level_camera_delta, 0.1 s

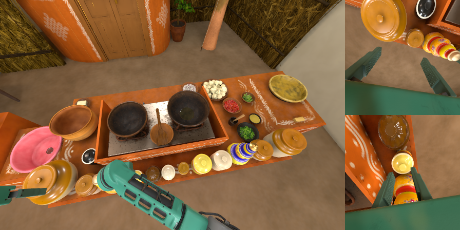R -202 716 18, 0 100 0, 18 0 -98, 40. L -531 527 -44, 0 100 0, 98 0 18, 104. Base. Camera 862, 0 88 47, 100 0 0

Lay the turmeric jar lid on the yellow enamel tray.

R498502500500501501500 L500500500500500500500 B500500500
